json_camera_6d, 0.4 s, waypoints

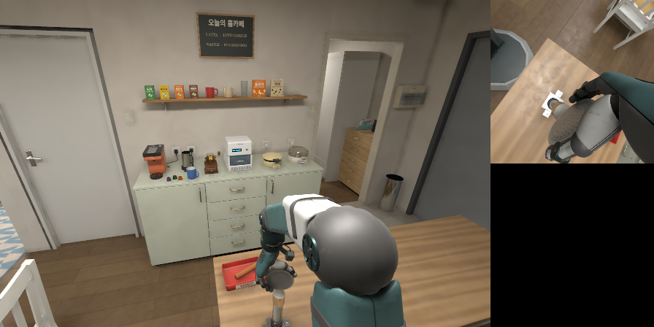R 113 373 686, 60 72 34, -80 57 19, 78, tips 16 -1 124, 21 90 126, 4 96 125. Base. Camera 856, 0 -92 -39
{"arm": {"position": [0.113, 0.373, 0.686], "rotation": [0.056, 0.392, -0.918, -0.798, 0.571, 0.195], "gripper": 0.078, "thumb": [0.016, -0.001, 0.124], "index": [0.021, 0.090, 0.126], "middle": [0.004, 0.096, 0.125]}, "base": [0.000, 0.000, 0.000]}

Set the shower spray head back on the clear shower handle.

{"arm": {"position": [0.107, 0.372, 0.689], "rotation": [-0.611, 0.309, -0.729, -0.632, 0.364, 0.684], "gripper": 0.064, "thumb": [0.015, 0.004, 0.124], "index": [0.021, 0.089, 0.126], "middle": [0.004, 0.091, 0.125]}, "base": [0.000, 0.000, 0.000]}
